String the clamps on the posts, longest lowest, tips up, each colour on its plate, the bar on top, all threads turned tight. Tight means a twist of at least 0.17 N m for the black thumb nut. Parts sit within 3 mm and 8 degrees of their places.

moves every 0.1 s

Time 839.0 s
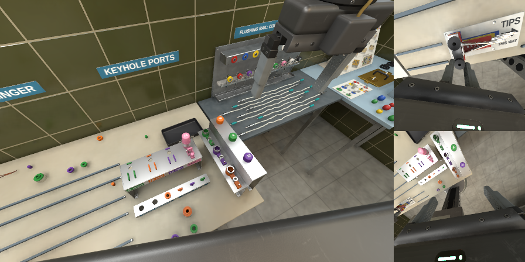C553 R543549307500600500599500513110e606486296 L361655210499600500600501497023e368546163

hold
hold
hold
hold
L501493500500501500500
L501484502501501500517
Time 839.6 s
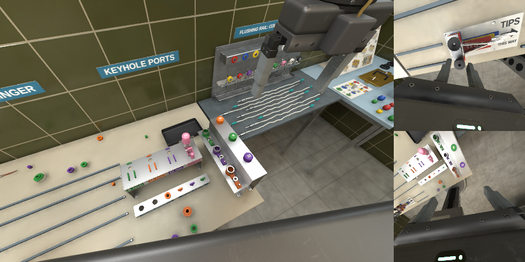C553 R543549307500600500599500513110e606486296 L361654210499600500600501497036e368545163

L501472506
L501464511500500500537
L501464515e499479506
L501471516500500500525
L500480512
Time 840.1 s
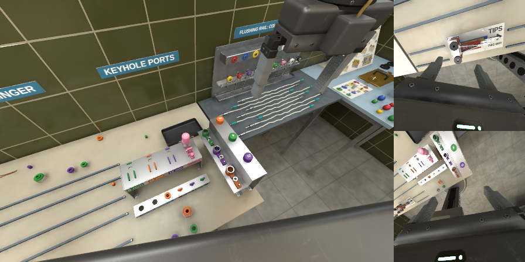C553 R543550307500600500599500513110e606486296 L361638215499600500600501496080e368535164

L500488508
L500495504
hold
L500499500
hold
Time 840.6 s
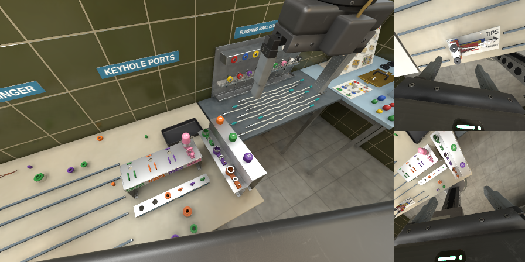C553 R543550307500600500599500513110e606486296 L362635218499600500600501496080e368533166

hold
hold
hold
hold
hold
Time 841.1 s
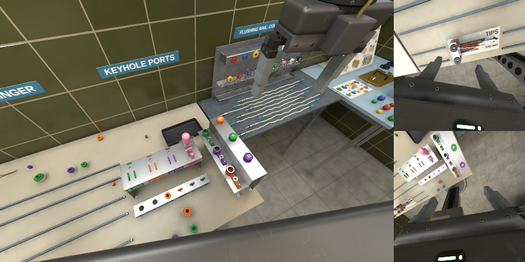C553 R543550307500600500599500513110e606486296 L362635218499600500600501496080e368533166

hold
hold
